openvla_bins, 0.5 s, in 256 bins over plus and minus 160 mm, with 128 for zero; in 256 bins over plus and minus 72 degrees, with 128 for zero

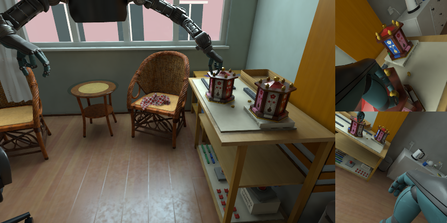R -492 -146 768, 0 88 47, 100 4 -8, 63, tips 15 8 124, 23 86 125, 6 86 126, -10 40 66. L 297 -244 1305, 0 88 47, -90 -20 38, 5, tips 15 -32 124, 16 -60 125, 7 -44 72, -10 -41 64. Base. Camera 1375, 0 -88 -47

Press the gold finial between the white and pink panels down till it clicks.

128 128 128 128 128 128 167 128 128 128 128 128 128 128 128 128 128 128 128 128 127 128 128 128 128 0 128 127 128 128 130 128 128 128 125 128 128 125 128 128 128
